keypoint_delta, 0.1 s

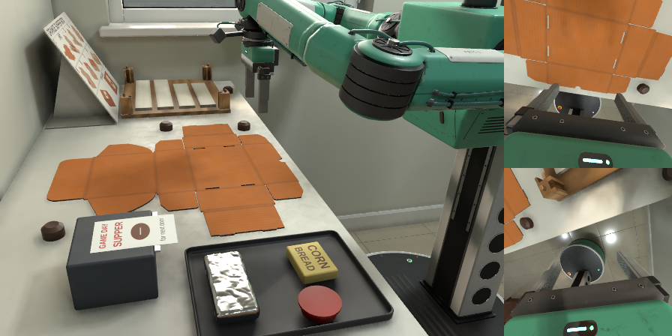R 59 308 1355, 4 97 -24, -7 25 97, 110. L 15 274 929, 0 100 0, -23 0 97, 110. Base. Camera 421, 1 43 90, 100 -2 0

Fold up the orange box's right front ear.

R482509475507496497503501495 L500500500500500499500500499 B500500500
